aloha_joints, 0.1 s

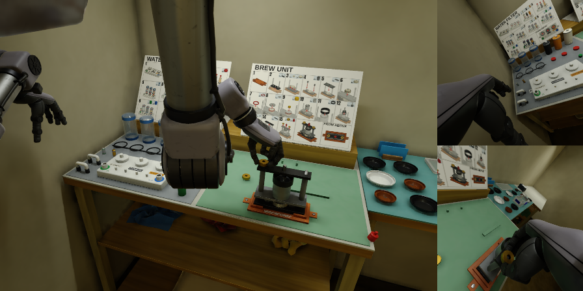R joints 5 2 84 -35 -91 93, 418 -389 156, 0 0 -100, -5 -100 0, 21, tips 14 28 123, 22 64 125, 5 64 124, -12 43 56, -28 40 51. L joints -5 -12 117 -9 -74 -5, 436 224 236, 0 0 -100, -100 0 0, 96, tips 15 12 123, 26 -105 124, 5 -106 125, -16 -106 122, -40 -102 103. Torso joints 720. Base. Camera -274 -277 569, 88 2 -47, 3 -100 1
[-0.094, -0.204, 2.042, -0.157, -1.294, -0.096, 1.00, 0.015, 0.012, 0.123, 0.026, -0.105, 0.124, 0.005, -0.106, 0.125, -0.016, -0.106, 0.122, -0.040, -0.102, 0.103, 0.085, 0.028, 1.470, -0.616, -1.587, 1.619, 0.21, 0.014, 0.028, 0.123, 0.022, 0.064, 0.125, 0.005, 0.064, 0.124, -0.012, 0.043, 0.056, -0.028, 0.040, 0.051, 0.720, 0.000, 0.000, 0.000]

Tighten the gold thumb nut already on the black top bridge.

[-0.093, -0.203, 2.041, -0.156, -1.295, -0.095, 1.00, 0.015, 0.012, 0.123, 0.026, -0.105, 0.124, 0.005, -0.106, 0.125, -0.016, -0.106, 0.122, -0.040, -0.102, 0.103, 0.090, 0.026, 1.465, -0.620, -1.591, 1.620, 0.06, 0.017, 0.035, 0.122, 0.022, 0.061, 0.124, 0.005, 0.061, 0.123, -0.012, 0.043, 0.055, -0.027, 0.039, 0.052, 0.720, 0.000, 0.000, 0.000]
